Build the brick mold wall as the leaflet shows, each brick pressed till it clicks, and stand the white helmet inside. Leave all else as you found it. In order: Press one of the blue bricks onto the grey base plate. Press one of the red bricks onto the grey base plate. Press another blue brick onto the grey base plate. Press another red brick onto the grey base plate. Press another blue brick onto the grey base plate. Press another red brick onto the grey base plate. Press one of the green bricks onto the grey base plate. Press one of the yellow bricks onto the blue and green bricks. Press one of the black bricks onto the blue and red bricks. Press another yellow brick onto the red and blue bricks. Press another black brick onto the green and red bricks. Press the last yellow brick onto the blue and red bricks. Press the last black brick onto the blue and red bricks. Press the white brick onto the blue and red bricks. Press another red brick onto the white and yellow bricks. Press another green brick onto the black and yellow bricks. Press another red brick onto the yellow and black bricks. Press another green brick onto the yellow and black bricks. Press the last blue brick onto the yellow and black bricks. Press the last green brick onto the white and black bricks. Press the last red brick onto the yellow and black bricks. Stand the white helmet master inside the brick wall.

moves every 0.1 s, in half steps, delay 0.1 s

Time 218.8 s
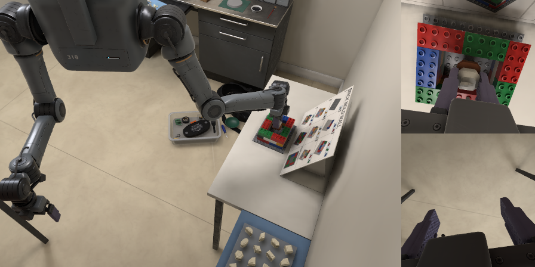C552 R355762359500600500400500506094e351717449 L589782480512599493450500414030e507711447

L500544498
L500526500
L500514500
L500508500
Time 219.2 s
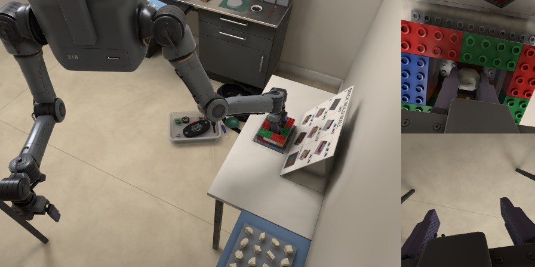C552 R355762359500600500400500506094e351717449 L589791480513599493450500414030e509709445

L500504500
hold
L500500500
hold
L500500500500500500516
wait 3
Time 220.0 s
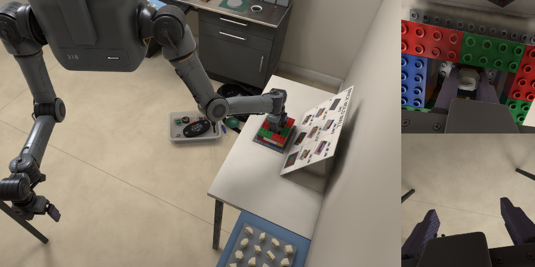C552 R355762359500600500400500506094e351717449 L589792480513599493450500414030e509709445

hold
hold
L500496500
L500474500
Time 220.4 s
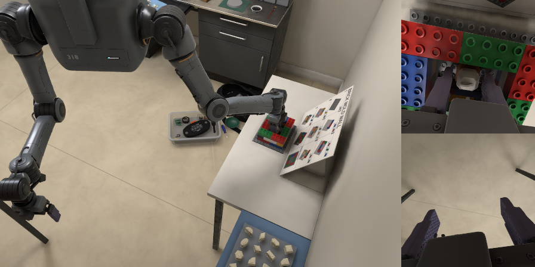C552 R355762359500600500400500506094e351717449 L589792480513599493450500414046e509709445

L500450500e491506504
L500440500e490506512
L498440502500500502540
L486448509500500502540
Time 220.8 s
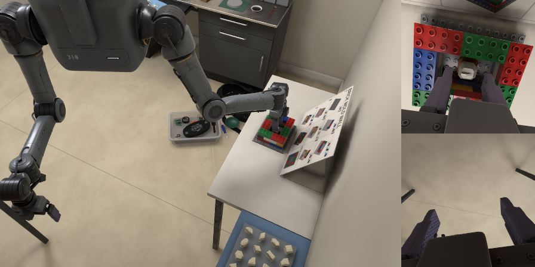C552 R355762359500600500400500506094e351716449 L589779480513599493450501414046e506711447

L475456515498500500540
L471460516498502500540
L471460516500500500540
L471460516500500500532
